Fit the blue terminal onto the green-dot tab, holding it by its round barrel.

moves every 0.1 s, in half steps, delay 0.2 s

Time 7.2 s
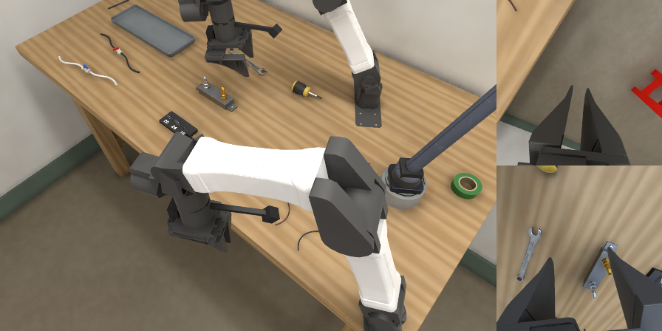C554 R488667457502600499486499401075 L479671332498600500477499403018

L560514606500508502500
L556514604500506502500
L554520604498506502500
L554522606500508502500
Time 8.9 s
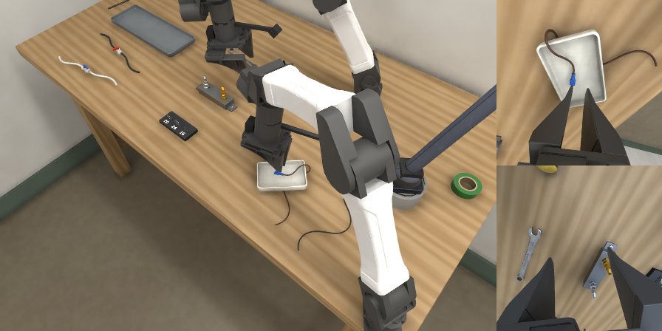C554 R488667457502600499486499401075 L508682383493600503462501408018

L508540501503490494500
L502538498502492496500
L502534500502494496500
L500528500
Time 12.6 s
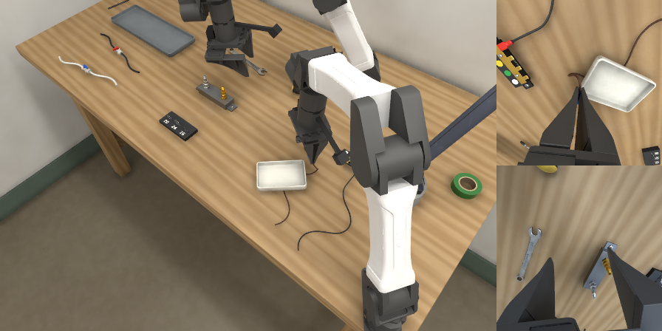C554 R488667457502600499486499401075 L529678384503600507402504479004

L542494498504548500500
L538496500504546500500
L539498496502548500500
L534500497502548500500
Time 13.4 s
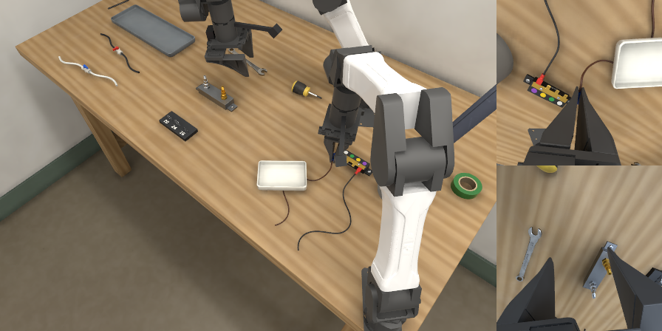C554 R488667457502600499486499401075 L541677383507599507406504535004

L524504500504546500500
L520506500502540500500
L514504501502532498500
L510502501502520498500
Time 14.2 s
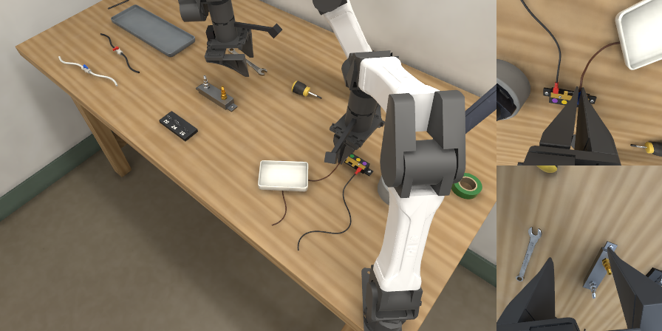C554 R488667457502600499486499401075 L545679383509599506424502564004

L498518500506500497500
L500526500507500495500
L500528502507500495500
L500530504
L500530502504500496500
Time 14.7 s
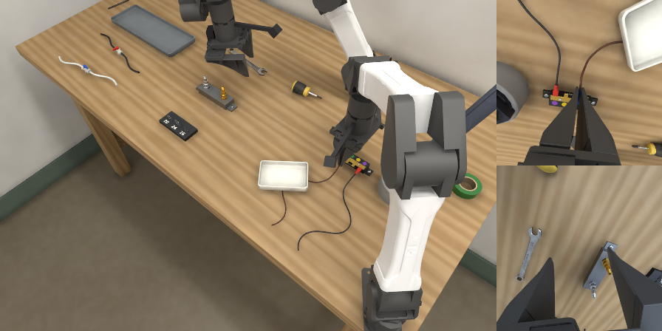C554 R488667457502600499486499401075 L545682383510599509424502564004

L502526504504500496500
L502520502504500496500
L502512502
hold
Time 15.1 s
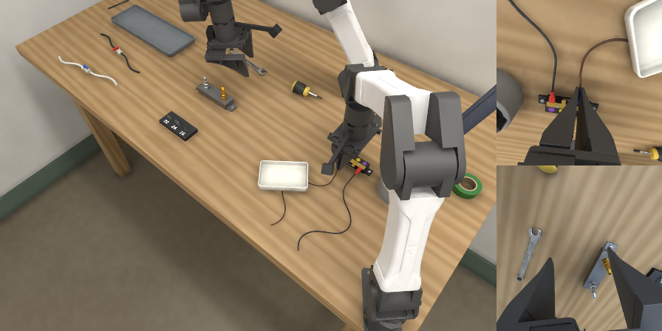C554 R488667457502600499486499401075 L545687384512599512423502564004

hold
hold
L504504498498500498500
L508506499
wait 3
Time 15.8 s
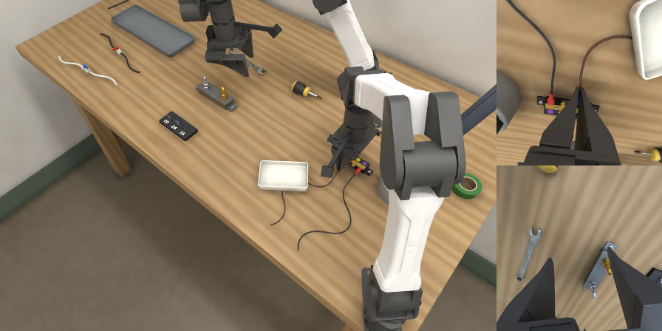C554 R488667457502600499486499401075 L546688385513598513424502564004

L504506500498500500500
L506506503
L506504505
L505500507498500500500
L506500505
L506500505
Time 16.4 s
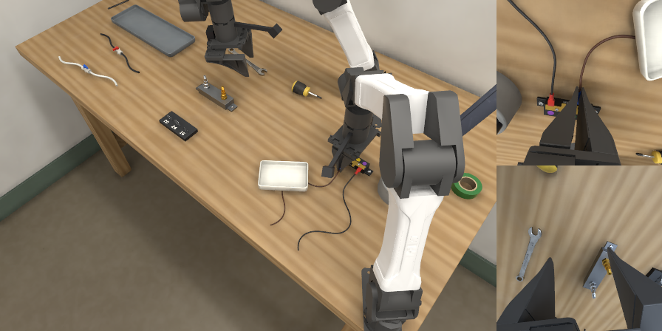C554 R488667457502600499486499401075 L547689385513598512424503565004

L507500509502500498500
L509500511
L509502511
hold
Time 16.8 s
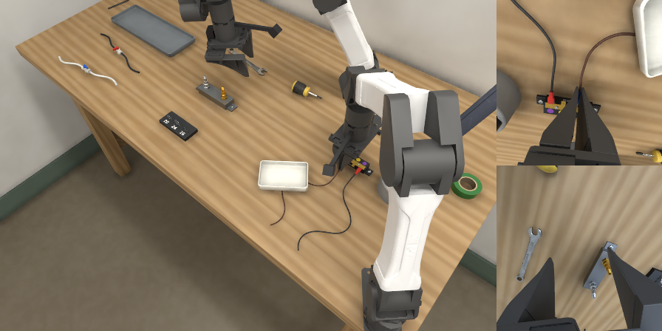C554 R488667457502600499486499401075 L547688386513598511423503564004

hold
L519498530513504493500
L529492551521506488500
L541488570530508483500
L550482585536508480500
L550482587538510480500
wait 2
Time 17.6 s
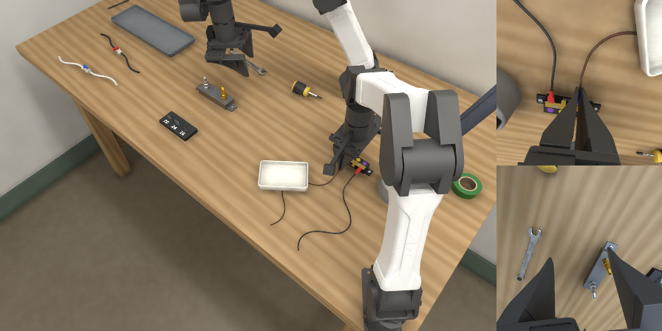C554 R488667457502600499486499401075 L548688387514598513423502564004

L564472607547512477500
L578460626557514472500
L590450646567518469500
L602438663578522466500
L615426680586526460500
L629414700595530457500
L645398720602536448500
L663382739611542439500
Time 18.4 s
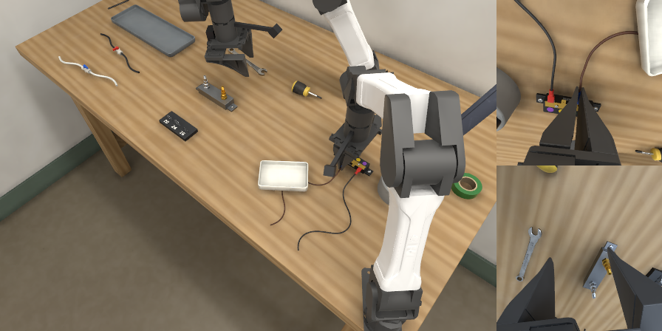C554 R488667457502600499486499401075 L548688387514598516423501564004

L679364757618548429500
L696348773624554422500
L716322789637562417500
L728304794647564416500
L715320783641558422500
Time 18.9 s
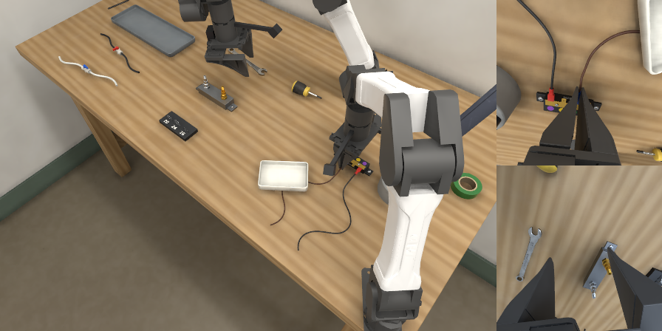C554 R488667457502600499486499401075 L549688389517597515424503565004

L695344765628552428500
L674366745617544435500
L656388725604538442500
L637410701592532449500
L617428677581526456500
L597444652568522465500
L578460626555516471500
L560472601542512478500
L541482572531508487500
L524492545519504494500
L510500519508502501500
L507502515506500501500
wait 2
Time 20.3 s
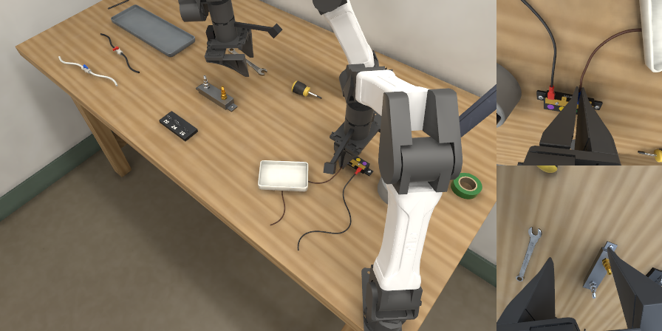C554 R488667457502600499486499401075 L548688386514598511423504564004

L490504481491498505500
L475508451479496510500
L475508447477496512500
L479506454479496510500
L492506477489498505500
L504504500500500500500
L506504503500500498500
L502504500
hold
hold
L502504500500500500511
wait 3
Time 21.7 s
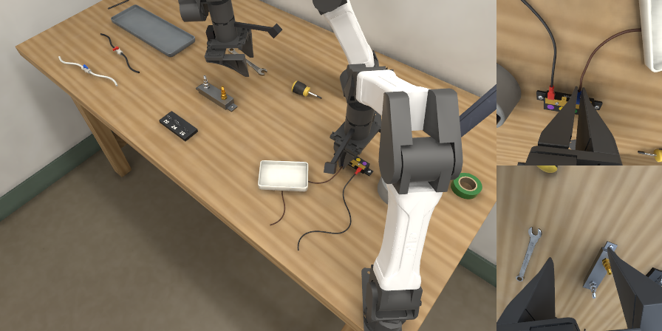C554 R488667457502600499486499401075 L548688387514598512424503565015

L502494498
L502476500
L496450500
L490426499
L488414495504500498500
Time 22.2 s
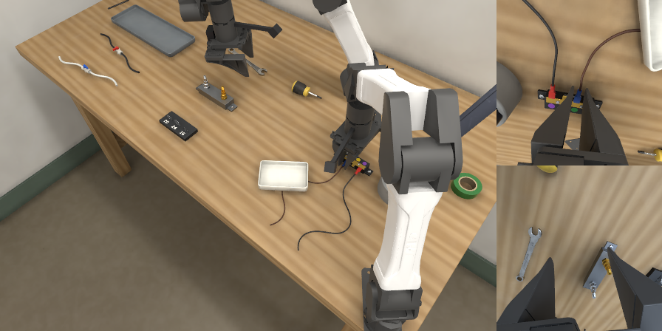C554 R488667457502600499486499401075 L548686387514598511423504564015

L485416492
L487434491
hold
hold
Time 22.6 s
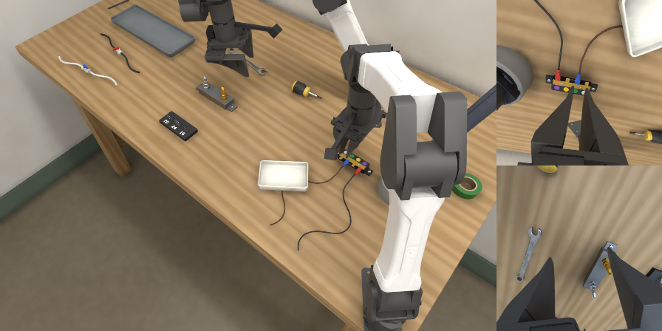C554 R488667457502600499486499401075 L546672386515598512423504564015

L498492500
hold
hold
hold
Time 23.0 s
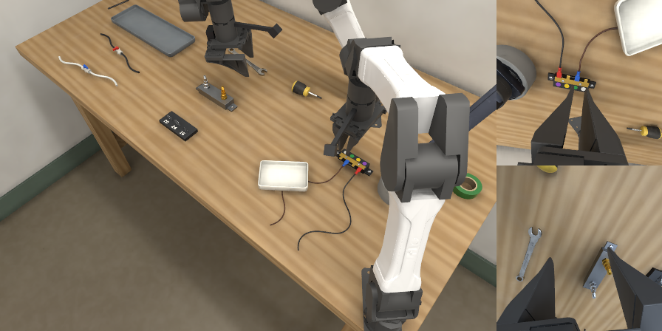C554 R488667457502600499486499401075 L545671385515598512423504564015

hold
hold
hold
hold
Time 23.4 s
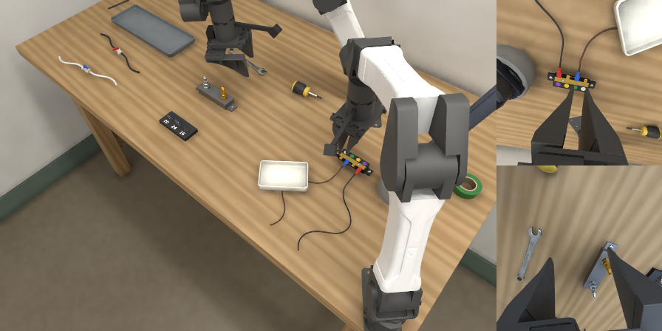C554 R488667457502600499486499401075 L546671385515598512423504564015

hold
hold
hold
hold
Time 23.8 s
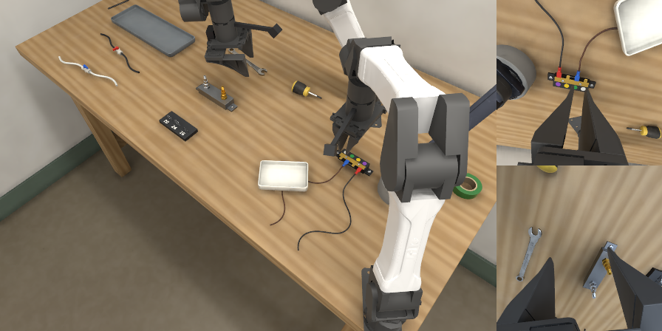C554 R488667457502600499486499401075 L546671385515598512423504564015

done
